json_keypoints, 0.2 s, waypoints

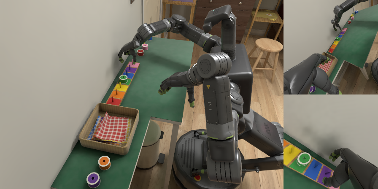R 616 -103 919, 0 0 -100, 100 -6 0, 61, tips 15 9 125, 24 85 125, 6 85 125, -10 41 66, -21 40 59. L 286 335 1083, 0 0 -100, -86 52 0, 96, tips 15 12 123, 21 -106 124, 4 -106 125, -13 -107 122, -28 -104 102. Base. Camera 290 914 1598, 17 -73 -67, -97 -23 -1
{"right": {"points": [615.3, -103.4, 1038.9, 575.3, -100.9, 918.8, 656.4, -105.6, 919.1], "thumb": [15.2, 8.7, 124.5], "index": [23.8, 85.0, 125.4], "middle": [6.3, 85.0, 125.4], "ring": [-9.7, 40.6, 66.1], "little": [-21.1, 39.5, 59.1]}, "left": {"points": [286.4, 335.7, 1203.2, 236.6, 365.2, 1083.2, 335.9, 305.3, 1083.3], "thumb": [15.1, 12.0, 123.1], "index": [21.1, -105.7, 124.2], "middle": [4.0, -106.2, 125.3], "ring": [-12.5, -106.9, 121.5], "little": [-28.1, -104.4, 102.2]}, "base": [0.0, 0.0, 0.000]}

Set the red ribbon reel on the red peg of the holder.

{"right": {"points": [612.4, -147.9, 1036.6, 572.3, -144.9, 916.4, 653.4, -150.9, 916.7], "thumb": [15.3, 8.1, 124.5], "index": [23.8, 85.2, 125.4], "middle": [6.2, 84.7, 125.5], "ring": [-9.8, 40.8, 65.9], "little": [-21.7, 39.6, 58.5]}, "left": {"points": [286.6, 335.9, 1202.9, 236.8, 365.3, 1082.9, 336.1, 305.4, 1083.0]}, "base": [-0.1, 0.0, 0.000]}
